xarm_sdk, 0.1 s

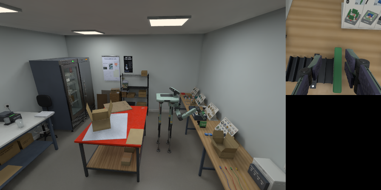R 682 -305 1009, 60 1 -80, 2 -100 0, 44. Base. Camera -295 -2616 2255, -8 94 -33, 100 8 0
arm.set_servo_cartesian([682.3, -304.6, 1009.3, 179.8, -37.1, 1.3])
arm.set_gripper_position(310)
base.move(0.0, 0.0, 0.0)

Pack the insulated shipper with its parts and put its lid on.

arm.set_servo_cartesian([678.3, -316.0, 1008.3, 179.4, -36.8, -0.6])
